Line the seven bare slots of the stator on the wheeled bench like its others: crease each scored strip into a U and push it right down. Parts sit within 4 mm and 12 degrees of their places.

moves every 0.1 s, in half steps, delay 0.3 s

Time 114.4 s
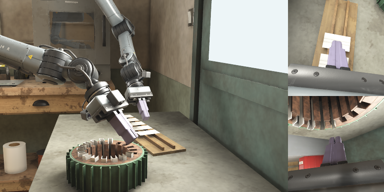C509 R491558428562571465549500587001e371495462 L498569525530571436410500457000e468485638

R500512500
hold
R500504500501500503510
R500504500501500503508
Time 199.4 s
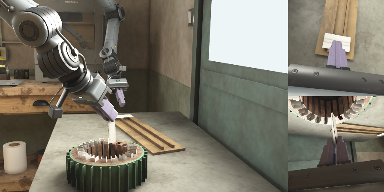C509 R476547441546571554422503562010e386447415 L471569584530571436410500457000e453461678

hold
R511498514510498494500
R522496528518498486500
R525500532520500485500
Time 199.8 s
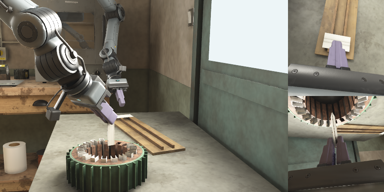C509 R476548440545570554423500564010e387448415 L471569584530571436410500457000e453461678

R520506527520500485500
R517510519516500485500
R513510515512500488500
R506512507508500493500
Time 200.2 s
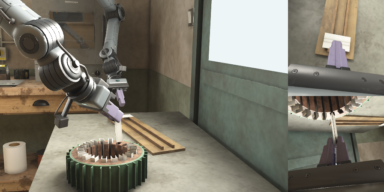C509 R480548445551559563422499563010e389452417 L471569585530571436410500457000e453461678

R502512501504500495500
R500510500
R498508499
R497508496
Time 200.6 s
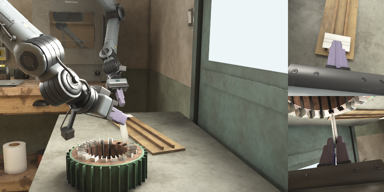C509 R482550448555549568422500563010e391458420 L471569585530571436410500457000e453461678

R497508496499500502500
R501510503496500505500
R506512507489500508500
R507514508486500511500
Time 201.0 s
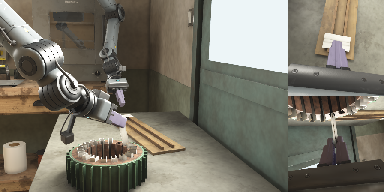C509 R482552448555549568422500563010e392460421 L471569584530571436410500457000e453461678

R507516508485500513500
R509520509486500511500
R507524508489500510500
R506526507490500506500
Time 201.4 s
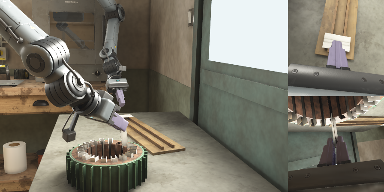C509 R483555449551558564422500563010e393459421 L471569584530571436410500457000e453461678

R504526506493500506500
R504522506496500505500
R505516504496500503500
hold
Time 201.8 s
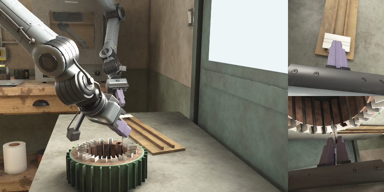C509 R485560451547566558422500563010e396460422 L471569584530571436410500457000e453461678

hold
hold
hold
R500500500500500500504
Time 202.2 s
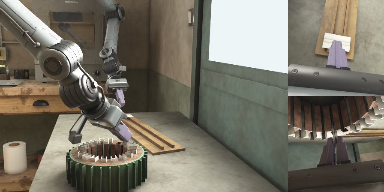C509 R485563452546568557422500563010e399461423 L471569584530571436410500457000e453461678

hold
R500498500
R502488501496500503500
R504476502493500506497
R503472504496500505496
R500474504
R502482505
R503490504
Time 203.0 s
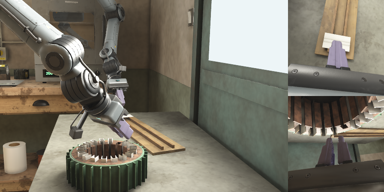C509 R486560452545570555422500563014e398459422 L471569584530571436410500457000e453461678

R503500504500500500497
R502508501
R502518501
R500524500
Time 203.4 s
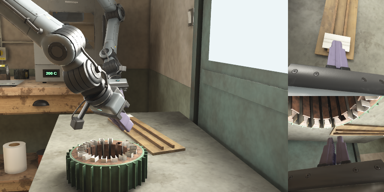C509 R486556453544571555422500563009e397457420 L471569584530571436410500457000e453461678

R499526502
R499524502500500500497e511508505
R500518500
R501510498
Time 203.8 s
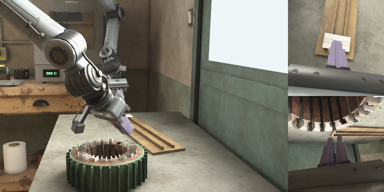C509 R486560453544571555422500563003e398459422 L471569584530571436410500457000e453461678

R500506500
R499504502500500500508
R501504503
hold
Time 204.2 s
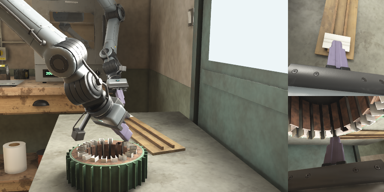C509 R486564453544571555422499563000e400461423 L471569584530571436410500457000e453462678

hold
hold
hold
hold
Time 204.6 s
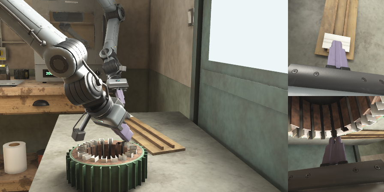C509 R486564453544571555422500563003e400461423 L471569584530571436410500457000e453462678

R497486505
R495468511496498498500
R492448531486486487500
R487438556477472474540
R484446581470462466540
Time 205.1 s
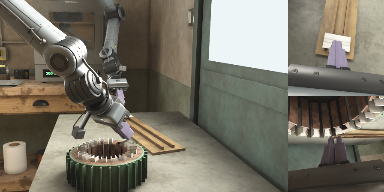C509 R486561454544571555422500563006e400460422 L471569585530571436410500457000e453462678

R481462595464458463540
R484476603463458462540
R485484606463458462540
R484490608463456465537e514516509
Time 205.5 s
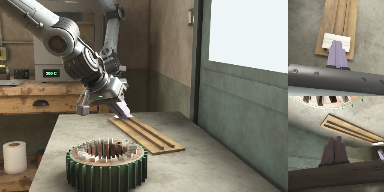C509 R483550468547572551413527541006e392454418 L471569584530571436410500457000e453462678

R484496608463456467500e522524515
R486498609462458464500e526534521
R484504610461458466500
R484508608458456467500
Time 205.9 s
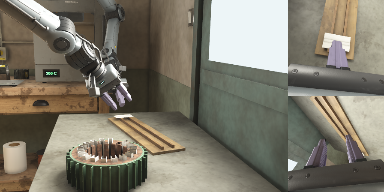C509 R479547491551572547418558500051e392455419 L471569584530571436410500457000e453462678

R486510609458456467500
R485512610459458470500
R486514609458458471500
R487518607456456471500e553552570
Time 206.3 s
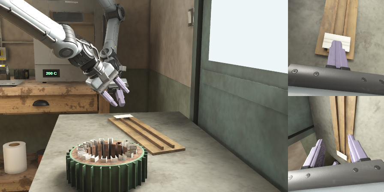C509 R476548515555572542443569456053e399464425 L471569584530571436410500457000e453462678

R487522607456456471500e559548577
R488526605456458471500e561544586
R487528602456458472500
R487532602453456473500
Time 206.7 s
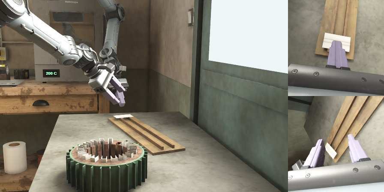C509 R472551539558572538478558422053e409477438 L471569584530571436410500457000e453462678

R489540599453456473500
R489548588456460477500
R490552573458464480500
R494546546473476487500
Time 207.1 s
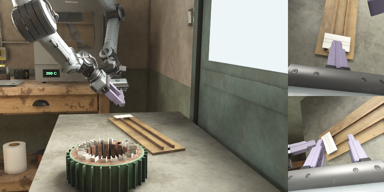C509 R469558562562571533518528406053e422485459 L471569584530571436410500457000e453462678

R497534521487488494500
R497520505
hold
hold
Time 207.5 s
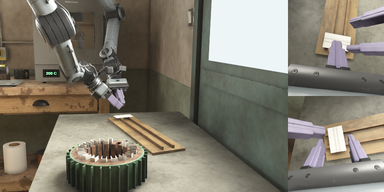C509 R468569576565570529541501409053e430488481 L471569585530571436410500457000e453462678

hold
R499518497 L506514487500502500500
R499536497 L511526476
R499538497500498500500 L512528470
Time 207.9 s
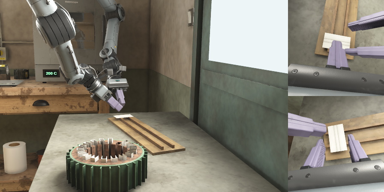C509 R467570576565571529541500409053e430489483 L471569584530571436410500457000e453461678

R498530499500498500495 L512526475
R500520500 L509518480501500498500
R500510500 L506510487
R500504500 L503506495
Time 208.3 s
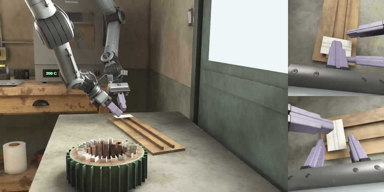C509 R467577576564571530542500409053e428490485 L473574580529571436409500458000e454466674

hold
hold
R500500500500500500494
hold
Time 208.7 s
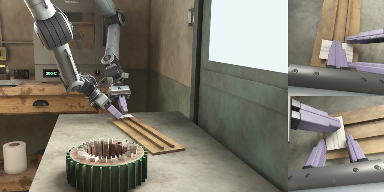C509 R467579576564571530542500409048e427491486 L475576577530571436409500458000e454469672

R500500500500500500494
R502500501 L500502500
R504500502 L501506498
R505500503 L502506496
L501506498
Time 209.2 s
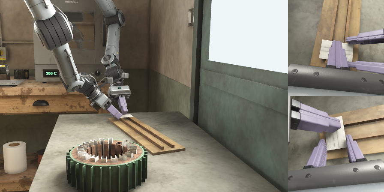C509 R467579576564571530542500409045e427491486 L475576577530571436409500458000e454469672

R502498501 L500508500
R500496500 L500508500
R500494500
R500494500500500500504
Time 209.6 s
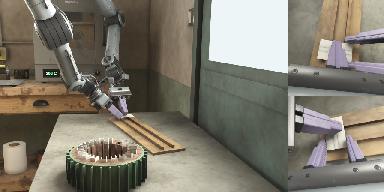C509 R468579576564571530542500409045e427491487 L475578577530571436409501458000e454470671

R500498500502500501504
R500502500502500501504
hold
R500506500
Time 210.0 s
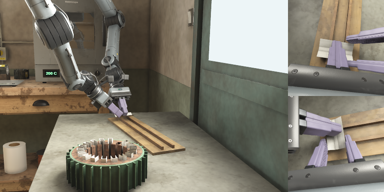C509 R468577576564571530542500409041e427490486 L475578577530570436409500458000e454471671

R499512502499500502504
R501508498
R501508498500500500504
hold
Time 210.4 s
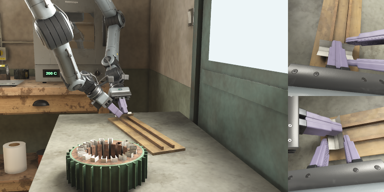C509 R468578577564571530542501409031e427491485 L475578577530570436409500458000e454471671

R501506498498500499506
hold
hold
R500500500500500500500 L500500500500500500500
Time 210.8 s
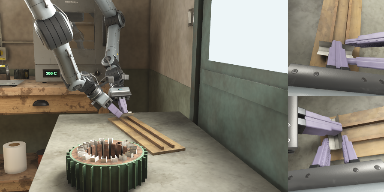C509 R468578576564571530542501409029e427491486 L475578577530570436409500458000e454471671

hold
hold
hold
R500500500500500500508
R500502500500500500510
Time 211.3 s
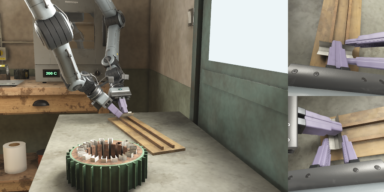C509 R468578576564571530542500409029e427491486 L475577577530570435409500458000e454471671

R500504500500500500504 L498506499502500501500
R500506500 L498506499
hold
R498502499 L498506499
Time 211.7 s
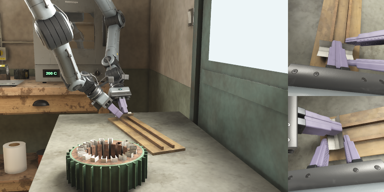C509 R468578576564571530542500409038e427491486 L475578577530570435409500458000e454471671

hold
hold
hold
hold
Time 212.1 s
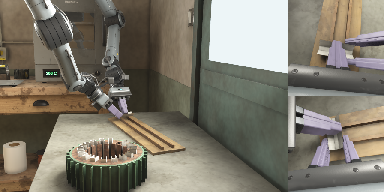C509 R468579576564571530542500409033e427491486 L475578577530571436409500458000e454471671

L498496499
R498500499500500500494 L498484499
L500470500
L499464506500500500540
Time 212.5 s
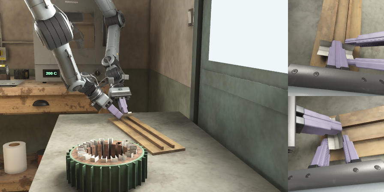C509 R468579576564571530542500409033e427491486 L475578577530570436409500458000e454471671

R502500501500500500494 L493468514
L489472524
R500502500500500500494 L484464534
L483454545
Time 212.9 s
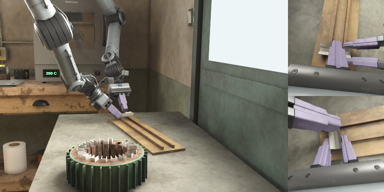C509 R468579576564571530542500409027e427491486 L475572577530571436409500458000e454467673

R499500502500500500494 L480452552
R500500500 L478456551
R500502500500500500497 L481468544
L486482533
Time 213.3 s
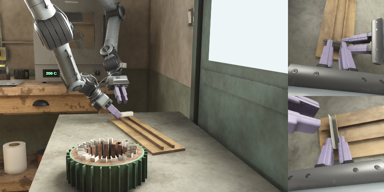C509 R468579576564571530542500409016e427491487 L471564585530571436409500458025e454458680

R500502500500500500497 L492494516
L498500504
hold
hold
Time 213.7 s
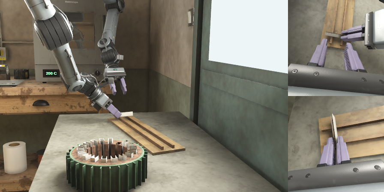C509 R468579576564570530542500409010e427491487 L467557595530571436409500458040e452448686

L500500500
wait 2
R501484498
R500464491
R503438470506506505500
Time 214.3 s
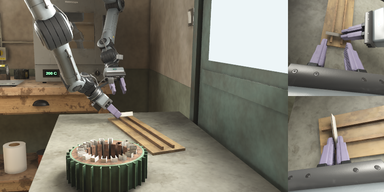C509 R468579576564570530542500409010e427491487 L467556595530571436409500458040e452447686

R504420449517514510500
R505420423529524518500
R504430407540530523500
R505442396544534528500
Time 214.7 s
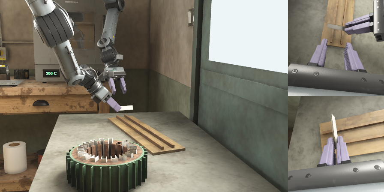C509 R468569572563571531539505408010e429489480 L467556595530571436409500458040e452447686

R505454392545536530500
R506464390543538531500
R506470390542538533500e441440406
R505474387541538535500e446434417
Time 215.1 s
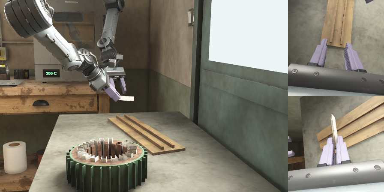C509 R469554551557573538513537408010e421482453 L467556595530571436409500458040e452447686

R506478385541538535500e447432429
R505484387540538537500
R505486387539538539500
R506488385537538539500
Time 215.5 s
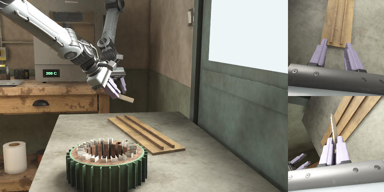C509 R471548527551574545475563426010e407469431 L467556595530571436409500458040e452447686

R506492385534538540500
R506494384533538542500
R506496384532536544500
R504498385532536544500
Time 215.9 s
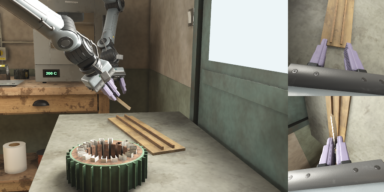C509 R472545501543573553438566458010e397456420 L467557595530571436409500458040e452447686

R504502385530536543500
R504506385528536544500
R506508385525536545500e525492499
R506512390523532544500
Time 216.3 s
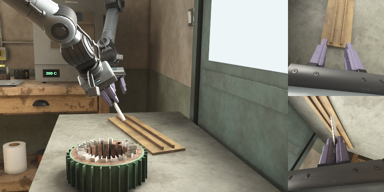C509 R473544475534573560412546494010e392448416 L467556595530571436409500458040e452447686

R506514399519528540500
R504512427513520528500
R502510454508512517500
R501508478503506508500
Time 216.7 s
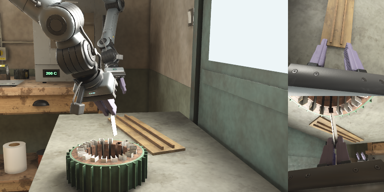C509 R475546450526571565404513525010e396447416 L467557595530571436409500458040e452447686

hold
hold
hold
R504500515511500496500
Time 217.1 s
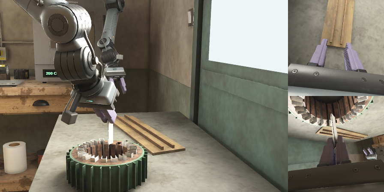C509 R475548441524570567406500533010e403448418 L467556595530571436409500458040e452447686

R510500531521498492500
R513504537524498491500
R513506533524500491500
R509510524521500492500
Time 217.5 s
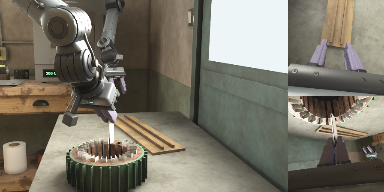C509 R476548443525566571406500533010e404449418 L467557595530571436409500458040e452447686

R505512518516500494500
R504510511509500495500
R501510503505500498500
R499510497
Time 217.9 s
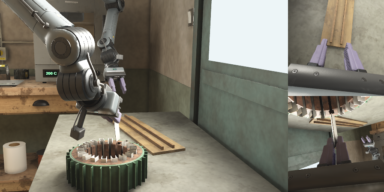C509 R478549450527552581405500532010e408455422 L467557595530571436409500458040e452447686

R499510497
R499508497
R499508497497500501500
R502510501492500503500
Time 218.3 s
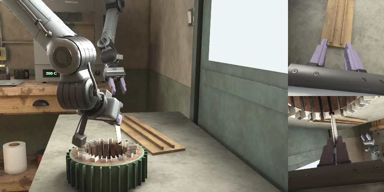C509 R478552450528548583405500532010e411458425 L467556595530571436409500458040e452447686

R502512505487500505500
R502514510484500506500
R504518511482500505500
R506522512484500506500
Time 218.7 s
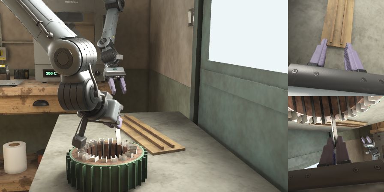C509 R478554450527552581405500532010e412459425 L467556595530571436409500458040e452447686

R504524511487502505500
R504526511489502504500
R501526507491500505500
R502522505
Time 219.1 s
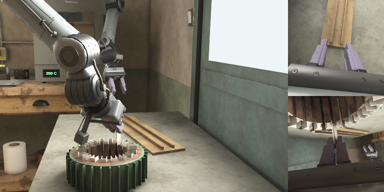C509 R479558453525563574405500532010e410458424 L467557595530571436409500458040e452447686

R503514504496500500500
R501508503
hold
R500500500
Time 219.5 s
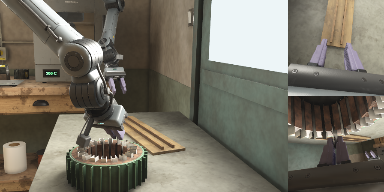C509 R480563454524567570406500533010e411460426 L467556595530571436409500458040e452447686

hold
R500500500500500500504
hold
R500498500
R499486502496500503500
R498472504492500503496
